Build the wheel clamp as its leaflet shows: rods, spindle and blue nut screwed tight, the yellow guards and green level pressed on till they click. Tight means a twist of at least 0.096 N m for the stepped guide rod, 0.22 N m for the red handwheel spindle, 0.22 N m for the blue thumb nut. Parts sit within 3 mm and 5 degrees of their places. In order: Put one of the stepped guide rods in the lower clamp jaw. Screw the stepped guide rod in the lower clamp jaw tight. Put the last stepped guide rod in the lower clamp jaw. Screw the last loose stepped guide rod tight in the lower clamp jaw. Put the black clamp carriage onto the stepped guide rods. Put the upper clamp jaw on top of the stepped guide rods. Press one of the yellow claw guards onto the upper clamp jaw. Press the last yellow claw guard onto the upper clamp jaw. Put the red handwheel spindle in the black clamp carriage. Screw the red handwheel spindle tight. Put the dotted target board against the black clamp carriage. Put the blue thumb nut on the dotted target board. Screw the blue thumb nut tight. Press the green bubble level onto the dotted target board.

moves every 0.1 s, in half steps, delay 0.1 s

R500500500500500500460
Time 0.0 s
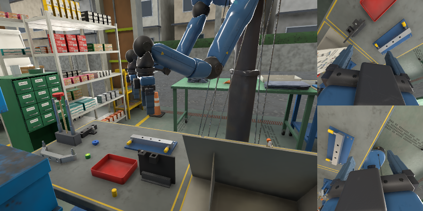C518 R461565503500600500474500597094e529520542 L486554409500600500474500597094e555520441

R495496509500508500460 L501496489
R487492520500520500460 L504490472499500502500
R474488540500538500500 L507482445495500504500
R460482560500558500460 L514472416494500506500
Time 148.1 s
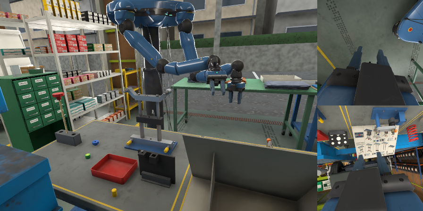C518 R569552450489557419599501487038e504524535 L619587516502600496431504573044e567548577

L511504509503496499500
R500500500 L508504507
hold
hold
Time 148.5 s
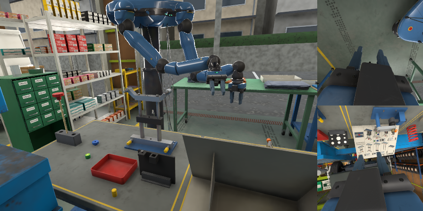C518 R568552450489557419599500487038e504524535 L621588518502600498430503571044e568548577

L500498500
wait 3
L501500498
hold
hold
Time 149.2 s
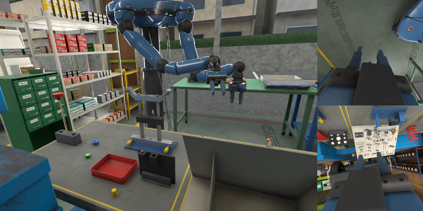C518 R569552450489557419599500487038e504524535 L622588518502600498430503571044e568548577

hold
R500502500 L498504499
R500512500e500512500 L500512500e500514500
R500524500e500526500 L500524500e500528500
R500536500e500538500 L500534500e500538500
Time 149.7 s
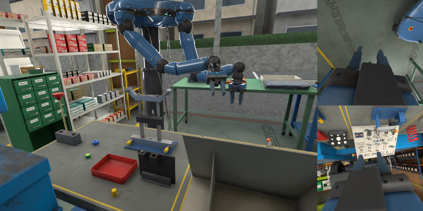C518 R569553450489557419599500487038e504525534 L622590518502600498430503571044e568549577

R500544500e500542500 L500544500e499542502
R500552500e500544500 L500552500e499544502
R500550500e500542500 L500550500e499544502
R500542500e500542500 L500544500e499542502
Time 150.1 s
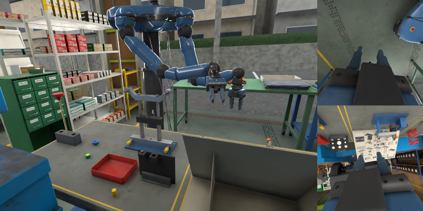C518 R569563450489557419599500487038e504534535 L622599518502600498430503571044e568558577

R500538500e500542500 L500540500e499542502
R499540502e500542500 L500540500e499542502
R499542502e500542500 L500540500e499542502
R500542500e500540500 L500540500e499542502
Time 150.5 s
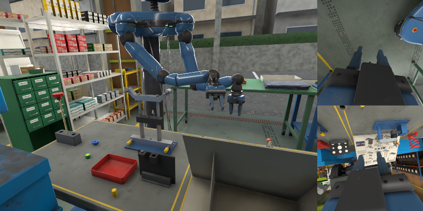C518 R569573450489557419599500487038e504543535 L622609518502600498430503571044e568567577

R500540500e500540500 L499540502e499542502
R500538500e500540500 L499540502e499542502
R500538500e500540500 L500540500e500542500
R500540500e500540500 L500540500e500542500
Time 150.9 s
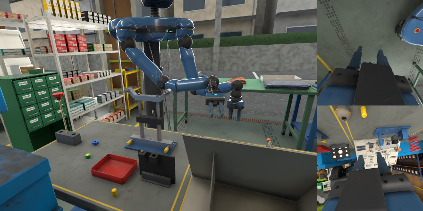C518 R569582450489557419599500487038e504552535 L622618518502600498430503571044e568576577

R500540500e500542500 L500540500e500542500
R500540500e500542500 L500540500e500542500
R500540500e500542500 L500540500e500542500
R499536502e500542500 L500536500e500542500
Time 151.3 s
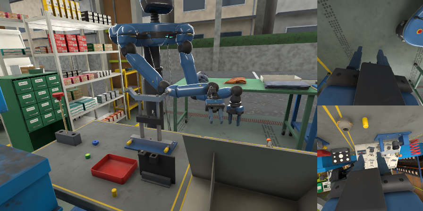C518 R569590450489557419599500487038e504562534 L622626518502600498430503571044e568585577

R499528502e500540500 L500526500e501540498
R500516500e500526500 L500514500e501526498
hold
hold
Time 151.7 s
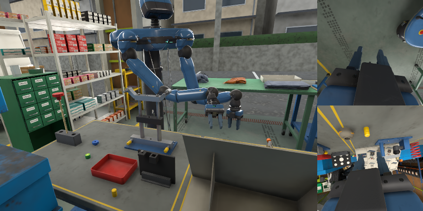C518 R569597450489557419599500487038e504570535 L622633518502600498430503571044e568593577

hold
hold
hold
R500522500
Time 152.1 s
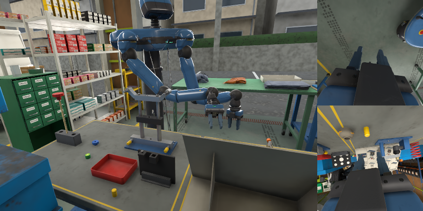C518 R569597450489557419599500487038e504569534 L622633518502600498430503571044e568593577

R499542502
R499546502
R500540500
R500524500501500498500
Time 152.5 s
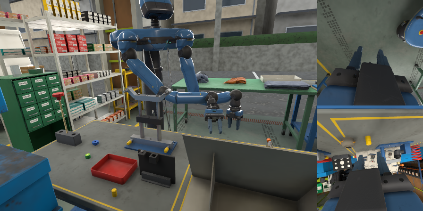C518 R568605450489557419599500487038e504570535 L622633518502600498430503571044e568593577

hold
hold
hold
R500514493
R498526485
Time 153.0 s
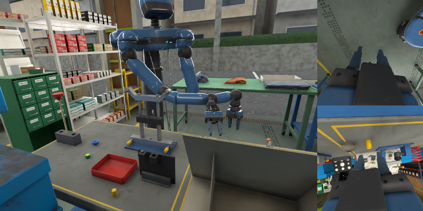C518 R568607450489558419599500487038e504570535 L622633518502600498430503571044e568593577

R497532482
R499532483
R498528485
R498522487
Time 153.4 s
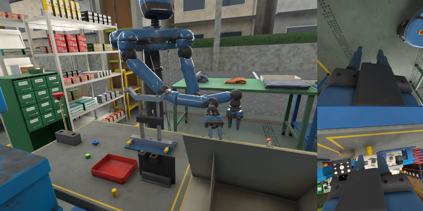C518 R568614446489558419599500487038e506567532 L622633518502600498430503571044e568593577

R499514495
hold
R500500500
R500500500500500500462
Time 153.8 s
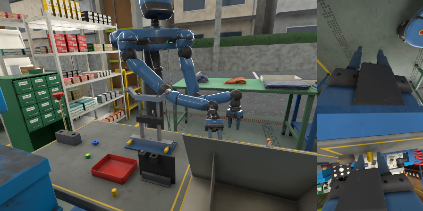C518 R568617444489558419599500487038e506565531 L622633518502600498430503571044e568593577

hold
R500498500
hold
hold
hold
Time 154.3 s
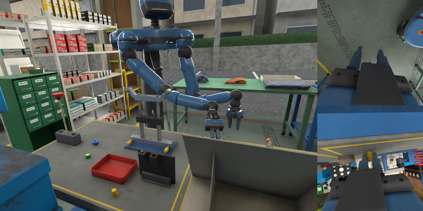C518 R568617444489558419599500487016e507565531 L622634518502600498430503571044e568593577

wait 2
R500472500
R497446501
R485440502501496494500
R473442502502490489500
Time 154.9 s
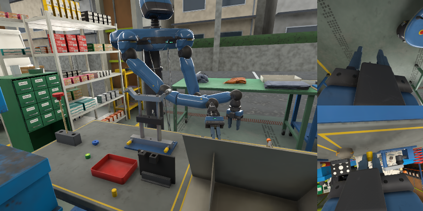C518 R568611444489558419599500487016e505567531 L622634518502600498430503571044e568593577

R463442503504486486500
R453438504505484480500
R446434507506482475500
R438428509508478472500
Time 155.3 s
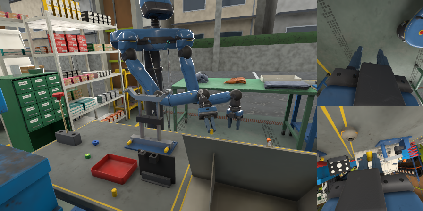C518 R560598445504561421599488497016e492579535 L622634518502600498430503571044e568593577

R433420511509474470500
R429414513508472467500
R428410515509472466500
R429410518509474466500
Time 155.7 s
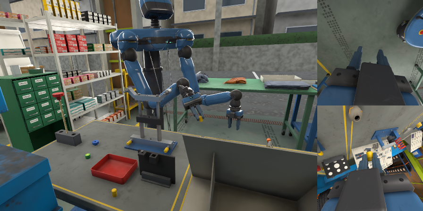C518 R546581448533561428593466514016e477587537 L622634518502600498430503571044e568593577

R430410519511474467500
R429410520511472467500
R431408521509472466500
R429408520509472466500
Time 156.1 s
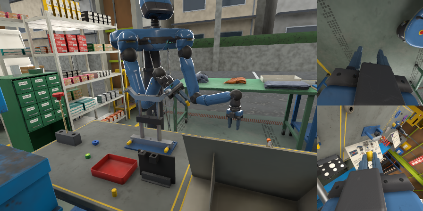C518 R530561453561553441577442528016e466589532 L622634518502600498430503571044e568593577

R427410517509470466500
R426408514510470464500
R424408510512470465500
R421408506512470465500
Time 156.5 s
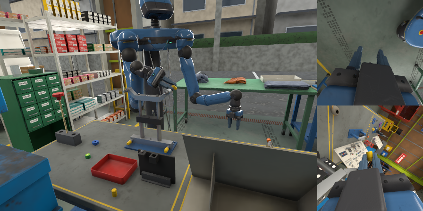C518 R515541457584537460552424538016e456586522 L622634518502600498430503571044e568593577

R421406504511470462500
R421410499511470462500
R423414496510472464500
R439434496508478472500
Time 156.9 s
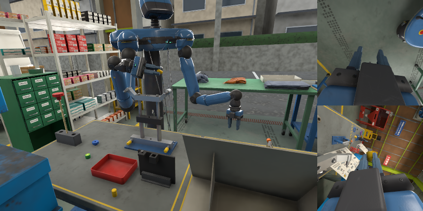C518 R498521458597515483521411540016e443580511 L622634518502600498430503571044e568593577

R463458499506486483500
R484480500
R496492500501498498500
hold
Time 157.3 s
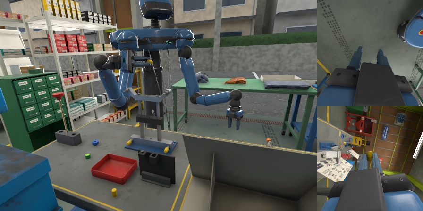C518 R489511458600502494504407537016e437576507 L622633518502600498430503571044e568593577

hold
hold
hold
B501499500
B505496500
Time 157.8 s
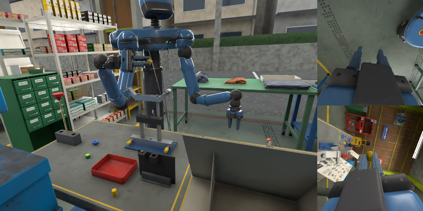C518 R488511458600502495504407537016e437576506 L622633518502600498430503571044e568593577

B512490500
B519484500
B525479500
B530476499
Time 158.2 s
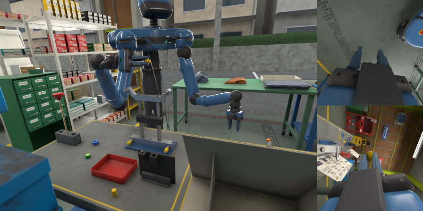C518 R486511451600502494504407537016e435576501 L619633511502600497430503571044e566593571

B532474499
R500500500 B532474500
B531475500
B528478500
